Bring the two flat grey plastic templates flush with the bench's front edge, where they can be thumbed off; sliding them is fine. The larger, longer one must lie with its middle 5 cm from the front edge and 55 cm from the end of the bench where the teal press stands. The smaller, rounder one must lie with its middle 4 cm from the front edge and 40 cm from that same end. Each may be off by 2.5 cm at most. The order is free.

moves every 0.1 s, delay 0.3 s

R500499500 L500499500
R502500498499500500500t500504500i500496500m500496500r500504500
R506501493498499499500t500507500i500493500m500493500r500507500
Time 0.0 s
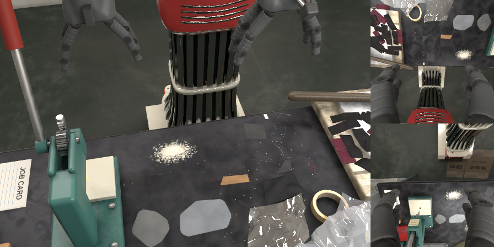C549 R457613396500600500598500518126t518426647i518574647m482574647r482426647e392568444 L542601384500600500402500482126t518574647i518426647m482426647r482574647e603557437

R513504485496498499500t500510500i500491500m500491500r500509500
R519507475494497498500t500510500i500490500m500490500r500510500
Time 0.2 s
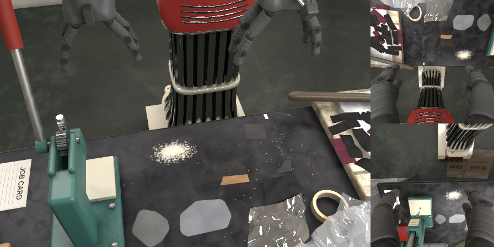C549 R457613395500600500598500518126t518427647i518573647m482573647r482427647e392568443 L542601384500600500402500482126t518574647i518426647m482426647r482574647e603557437

R525510467492496497500t500508500i500490500m500490500r500510500
R529512462491496497500t500506500i500489500m500489500r500511500e520495479
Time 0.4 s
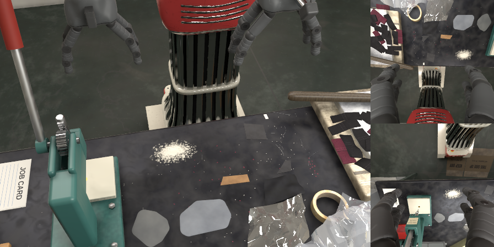C549 R459614393501600497598500519117t518434647i518566647m482566647r482434647e393567442 L542601384500600500402500482126t518574647i518426647m482426647r482574647e603557437

R530513462492497497500t500505500i500489500m500489500r500511500e523494478
R531514461492497497500t500506500i500489500m500489500r500511500e524495478
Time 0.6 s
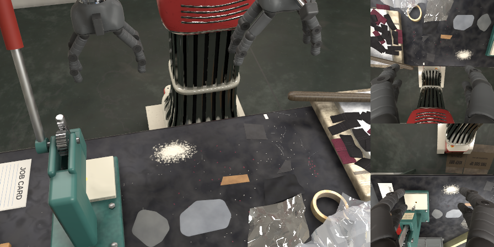C549 R465617385503600492598499522104t518440647i518560647m482560647r482440647e397567438 L542601384500600500402500482126t518574647i518426647m482426647r482574647e603557437

R531515461491496497500t500507500i500489500m500489500r500511500
R531517460491496497500t500508500i500489500m500489500r500511500
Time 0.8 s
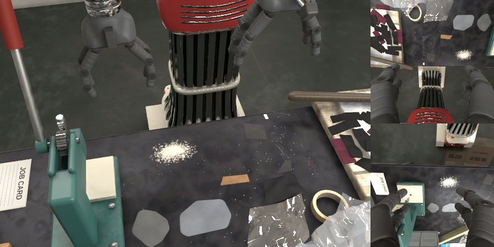C549 R471620377505599487597499524094t518443647i518553647m482553647r482447647e402565433 L542601384500600500402500482126t518574647i518426647m482426647r482574647e603557437

R530517461491496497500t500508500i500489500m500489500r500511500
R530518461491496497500t500508500i500489500m500489500r500511500e525506479
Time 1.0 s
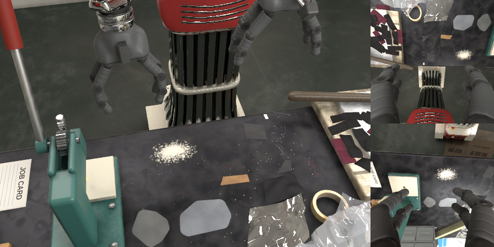C549 R477623369507598481596498527083t518447647i518547647m482547647r482453647e407565428 L542601384500600500402500482126t518574647i518426647m482426647r482574647e603557437

R529519463491497497500t500508500i500489500m500489500r500511500e525506481
R529520463491497497500t500508500i500488500m500488500r500512500e526510480
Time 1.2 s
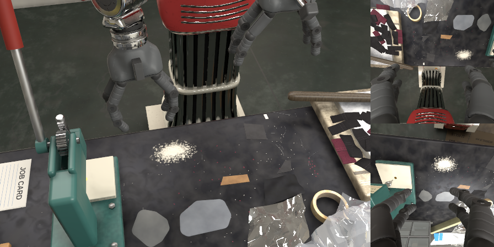C549 R484627360509597476595498530071t518453647i518540647m482540647r482460647e412566423 L542601384500600500402500482126t518574647i518426647m482426647r482574647e603557437

R529523462491496497500t500509500i500488500m500488500r500512500e526514480
R528524463492496497500t500510500i500488500m500488500r500512500e526516481
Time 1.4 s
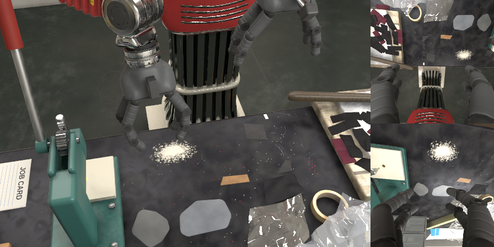C549 R490631352512595471595498532060t518458647i518534647m482534647r482466647e418567419 L542601384500600500402500482126t518574647i518426647m482426647r482574647e603557437

R527527465491497497500t500511500i500494500m500494500r500506500e525519482
R526529467491497497500t500511499i500495499m500495499r500505499e525519484
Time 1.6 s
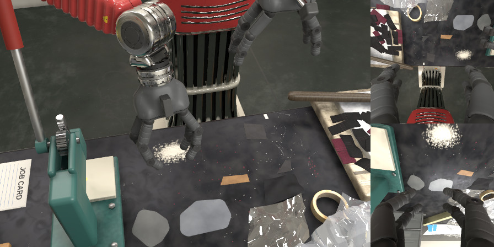C549 R496636344514593466594499535047t518463647i518526647m482526647r482474647e423570414 L542601384500600500402500482126t518574647i518426647m482426647r482574647e603557437

R522531471491496497500t500511499 L500499501
R517529477492496497500t500506500
